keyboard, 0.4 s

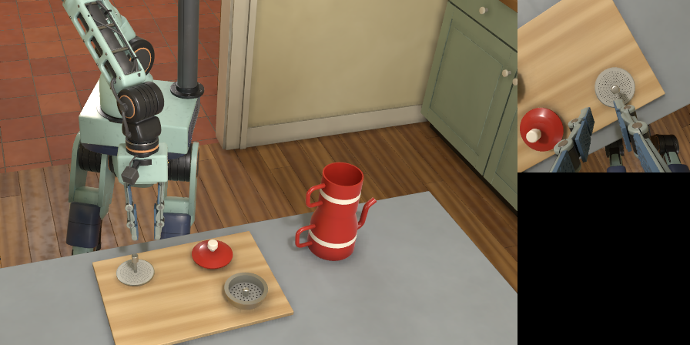R -161 980 1109, 3 99 -15, -99 2 -11, 32. Camera 1094, 4 59 80, 100 -7 0

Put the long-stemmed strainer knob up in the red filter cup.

> a18 f6 s4 i1 e3 j1
